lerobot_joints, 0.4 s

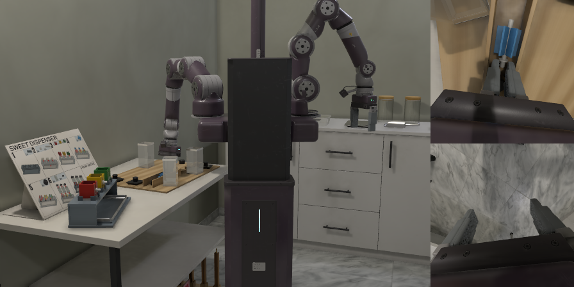R joints 91 -7 27 131 0 28 -25, 55 -417 298, 0 0 -100, 92 40 0, 94. L joints 28 62 18 88 155 -19 152, 373 391 39, -14 8 -99, 42 91 1, 14. Torso joints 786. Base. Camera -1833 105 592, 98 3 -19, 3 -100 -1
{"right_j1.pos": 91.4, "right_j2.pos": -6.5, "right_j3.pos": 27.2, "right_j4.pos": 131.1, "right_j5.pos": -0.2, "right_j6.pos": 28.4, "right_j7.pos": -24.7, "right_grip.pos": 100, "left_j1.pos": 28.2, "left_j2.pos": 61.7, "left_j3.pos": 18.3, "left_j4.pos": 88.4, "left_j5.pos": 154.5, "left_j6.pos": -18.5, "left_j7.pos": 151.7, "left_grip.pos": 15, "t1.pos": 786.4, "forward.pos": 0.0, "left.pos": 0.0, "turn_left.pos": 0.0}

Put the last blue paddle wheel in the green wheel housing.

{"right_j1.pos": 91.4, "right_j2.pos": -6.5, "right_j3.pos": 27.2, "right_j4.pos": 131.1, "right_j5.pos": -0.2, "right_j6.pos": 28.4, "right_j7.pos": -24.7, "right_grip.pos": 100, "left_j1.pos": 27.9, "left_j2.pos": 62.3, "left_j3.pos": 18.0, "left_j4.pos": 87.8, "left_j5.pos": 155.1, "left_j6.pos": -18.7, "left_j7.pos": 151.4, "left_grip.pos": 15, "t1.pos": 786.4, "forward.pos": 0.2, "left.pos": -0.1, "turn_left.pos": 0.0}
